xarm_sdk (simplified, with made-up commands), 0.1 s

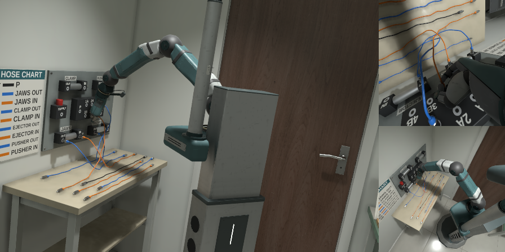R 650 330 240, 79 -12 -60, -46 53 -71, 1, tips 18 35 105, 19 57 108, 7 45 63. Base. Camera -1212 879 602, 85 -50 -18, -48 -86 15
arm.set_servo_cartesian([650.3, 330.5, 240.2, -130.3, 21.3, -115.8])
arm.set_gripper_position(10)
arm.move_thumb(17.7, 34.8, 105.4)
arm.move_index(18.9, 56.6, 107.9)
arm.move_middle(6.7, 45.1, 63.2)
base.move(0.0, 0.0, 0.0)

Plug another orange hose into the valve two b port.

arm.set_servo_cartesian([650.5, 330.9, 240.0, -130.3, 21.2, -115.8])
arm.set_gripper_position(112)
arm.move_thumb(17.7, 25.8, 107.4)
arm.move_index(16.9, 67.6, 107.9)
arm.move_middle(6.7, 44.1, 68.1)
base.move(0.1, 0.0, 0.0)
